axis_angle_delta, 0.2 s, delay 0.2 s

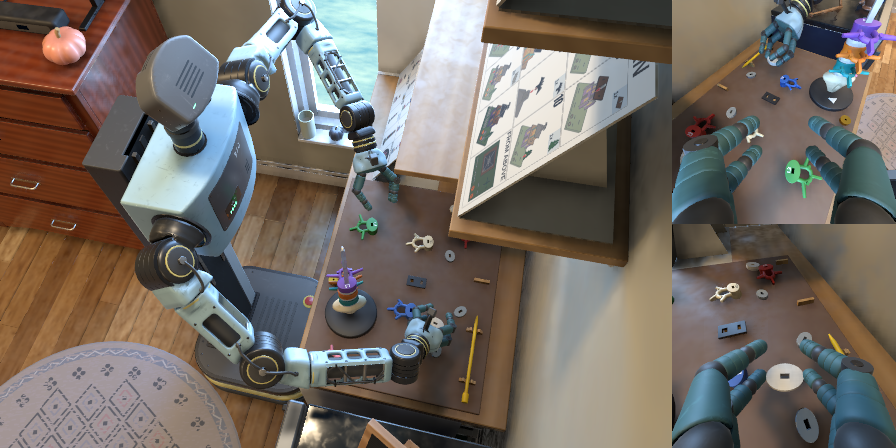R 588 -76 837, 23 76 -61, 96 -28 1, 33, tips 19 -25 131, 19 24 131, -19 29 132, -19 -27 132. L 397 166 939, 39 -66 -64, -87 -50 -1, 50, tips 19 33 131, 19 -33 131, -19 -33 131, -19 33 131. Base. Camera 589 -631 2257, -19 47 -87, 97 24 -8

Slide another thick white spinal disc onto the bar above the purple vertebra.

right position: -5.0 -3.9 10.3; rotation: 0.04 0.02 1.00 10.4; gripper: 3.3; thumb: 0.0 0.0 0.0; index: 0.0 0.0 0.0; middle: 0.0 -0.8 -0.2; ring: 0.0 0.8 -0.1
left position: 0.0 0.0 0.0; rotation: 0.91 -0.09 0.42 0.1; gripper: 5.0; thumb: 0.0 0.0 0.0; index: 0.0 0.0 0.0; middle: 0.0 0.0 0.0; ring: 0.0 0.0 0.0
base: 0.0 0.0 0.0
